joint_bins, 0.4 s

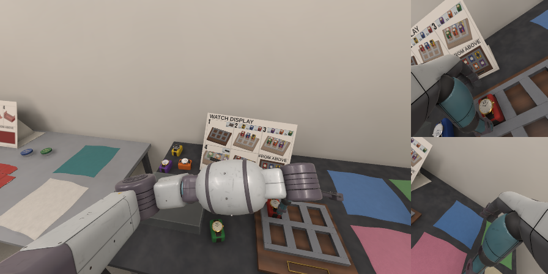R joints 13 146 -40 110 25 19 106, 538 -634 1178, 0 0 -100, 100 0 0, 119, tips 21 -13 152, 30 130 154, 6 130 155. L joints 77 11 -75 109 22 -103 80, 608 -185 946, 1 -1 -100, -100 -1 -1, 80, tips 21 -7 154, 30 -108 155, 6 -107 154. Torso joints 501. Base. Head 10 35. Camera 189 15 1486, 81 14 -57, 17 -98 0

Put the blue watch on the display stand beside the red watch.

128 128 128 128 128 128 128 255 128 128 128 128 128 128 128 128 128 135 128 126 128 133 100 167 158 128 126 128 128 129 128 128 129 128 128 128 128 128 128 128
